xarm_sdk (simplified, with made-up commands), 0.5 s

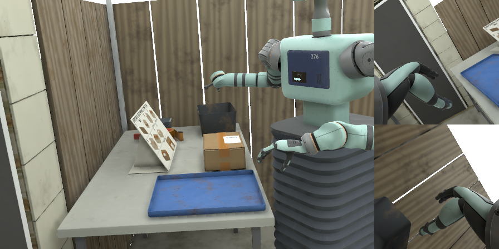R -115 -813 319, -48 -55 -68, -32 -61 72, 72, tips 12 -4 105, 18 81 105, 4 81 105. L 387 133 227, 26 -51 -82, -77 41 -50, 66, tips 12 0 105, 17 -78 107, 3 -78 105. Base. Camera 1170 955 660, -50 -83 -25, -84 53 -8
right.set_servo_cartesian([-114.9, -812.7, 319.0, 133.3, 6.8, -34.9])
right.set_gripper_position(763)
right.move_thumb(12.2, -3.6, 104.8)
right.move_index(17.9, 81.4, 105.1)
right.move_middle(3.6, 81.2, 104.8)
left.set_servo_cartesian([387.3, 132.8, 227.3, -148.9, -16.4, -127.5])
left.set_gripper_position(696)
left.move_thumb(12.4, 0.5, 104.7)
left.move_index(17.3, -77.8, 107.3)
left.move_middle(3.1, -78.4, 105.4)
base.move(0.0, 0.0, 0.0)

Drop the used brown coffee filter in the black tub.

finish()
